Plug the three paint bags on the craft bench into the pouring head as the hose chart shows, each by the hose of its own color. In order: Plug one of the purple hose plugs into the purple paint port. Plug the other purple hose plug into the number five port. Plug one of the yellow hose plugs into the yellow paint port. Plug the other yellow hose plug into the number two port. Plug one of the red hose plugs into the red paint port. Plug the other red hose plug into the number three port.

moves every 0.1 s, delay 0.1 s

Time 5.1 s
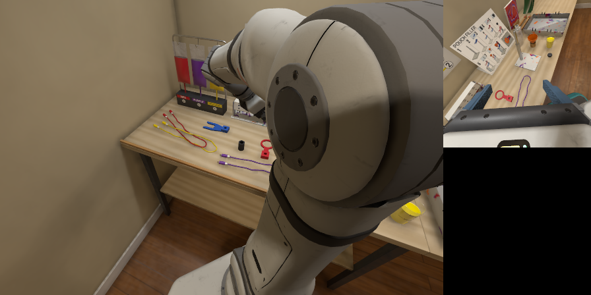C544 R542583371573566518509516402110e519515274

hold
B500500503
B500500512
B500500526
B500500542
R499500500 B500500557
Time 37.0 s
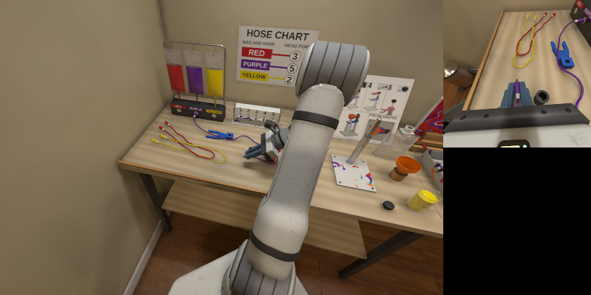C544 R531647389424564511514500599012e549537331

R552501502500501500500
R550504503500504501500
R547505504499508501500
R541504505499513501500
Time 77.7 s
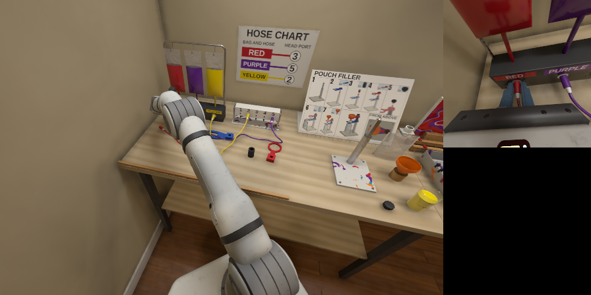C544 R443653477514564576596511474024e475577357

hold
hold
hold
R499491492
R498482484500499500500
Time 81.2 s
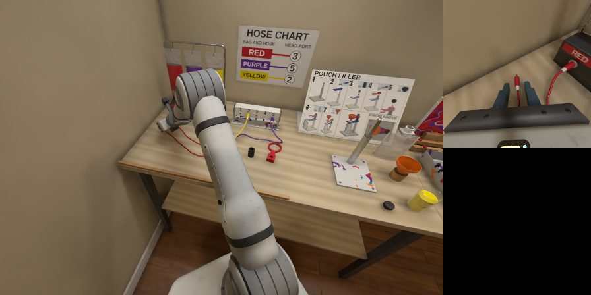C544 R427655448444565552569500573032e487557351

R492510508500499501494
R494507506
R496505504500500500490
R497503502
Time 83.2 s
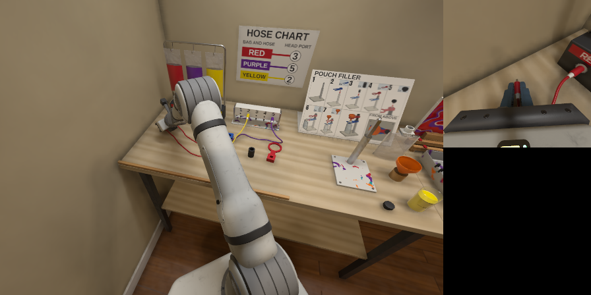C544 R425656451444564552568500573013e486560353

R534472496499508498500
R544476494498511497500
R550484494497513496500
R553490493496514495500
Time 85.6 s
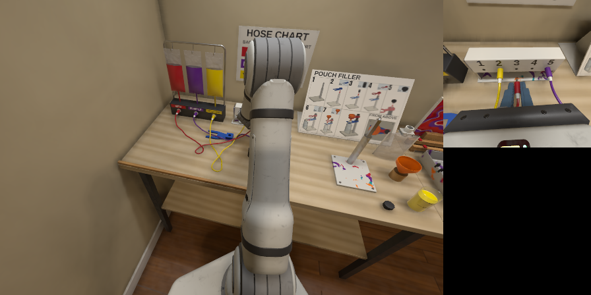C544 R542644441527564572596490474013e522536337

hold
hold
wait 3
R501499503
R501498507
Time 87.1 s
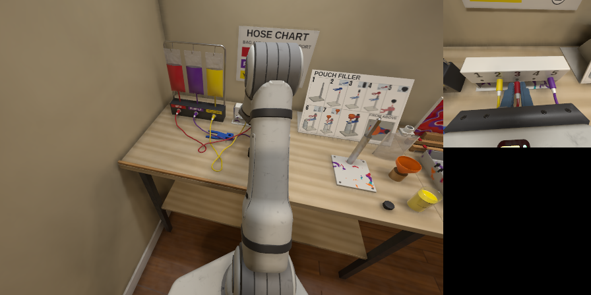C544 R544643448527564572596490474013e523539341

R502500510
R502500510
R502500508
hold
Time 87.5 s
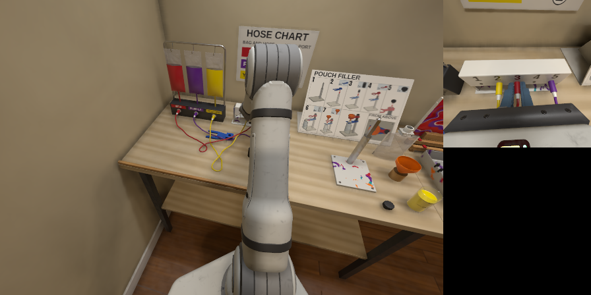C544 R544643450526564572596490474013e523540342

hold
R501500505
R500500502
R500500500
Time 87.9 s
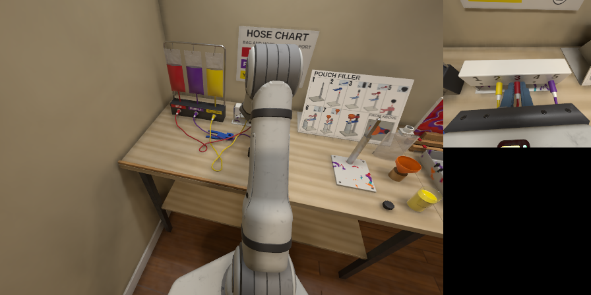C544 R544643450526564572596490474013e523539342

R499500499
hold
hold
R499500500500499500515
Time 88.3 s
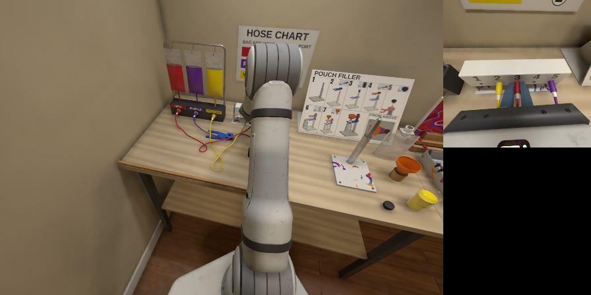C544 R544643449527563573596490473013e523539341

R500500501500499500513
hold
hold
hold
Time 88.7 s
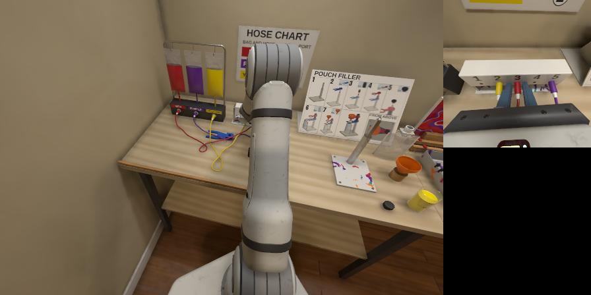C544 R544643450526563573596490474026e523539341

hold
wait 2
R498492493
R495483486
R493474479
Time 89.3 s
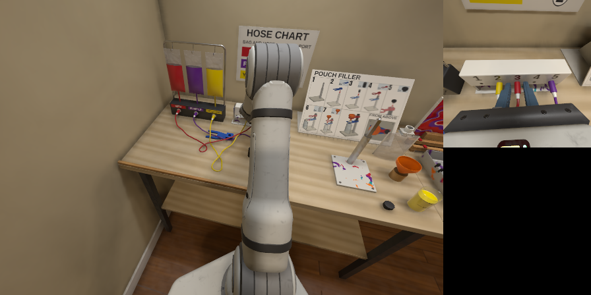C545 R544642448526563573596490474026e523538340

R491470475
R490468471
R490467468499500500525
R489468468
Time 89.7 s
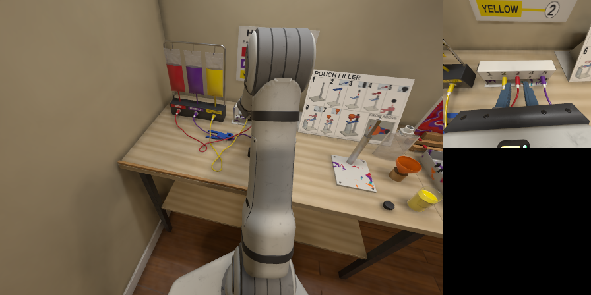C544 R539627436526563573596490474026e520526322

R489470469
R491474472
R492478476
R494483482
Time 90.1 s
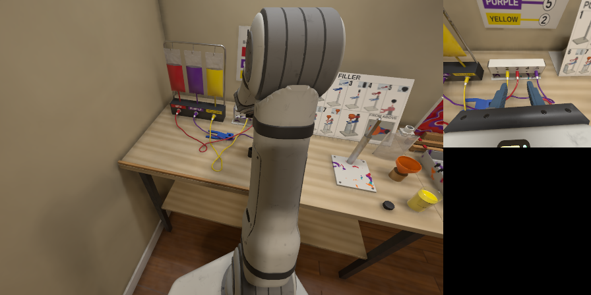C544 R535616425526563573596490474046e519521309

R496488487
R498494494
hold
R500500500
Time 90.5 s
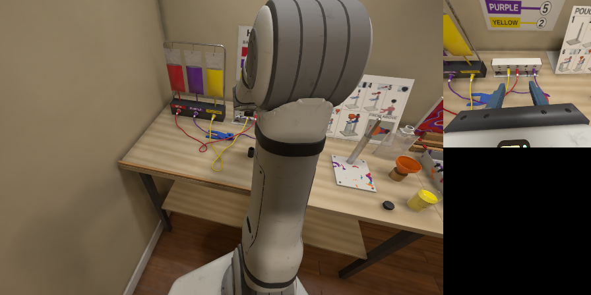C544 R533610419526564573596490475051e518518301

hold
hold
hold
hold
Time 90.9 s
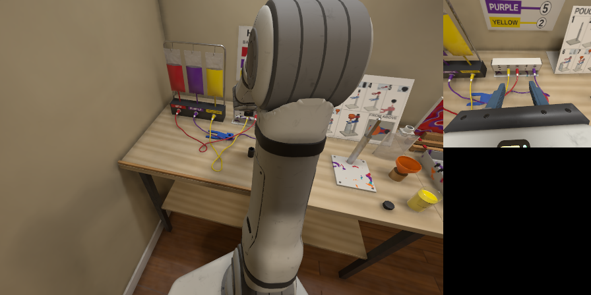C544 R533610419526564572596490474051e518518301

hold
hold
hold
hold
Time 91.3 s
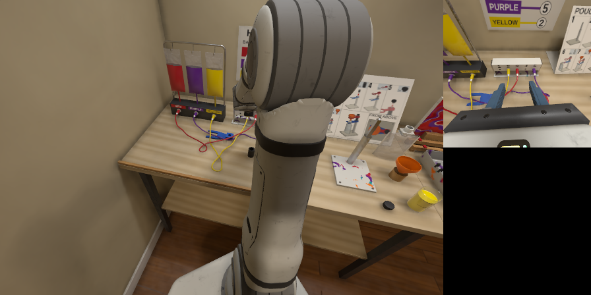C544 R533610419526564572596490474051e518518301

hold
hold
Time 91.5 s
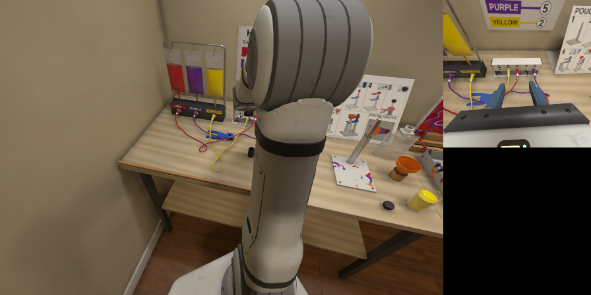C544 R533610419526564572596490474051e518518301

hold
R500500500
done
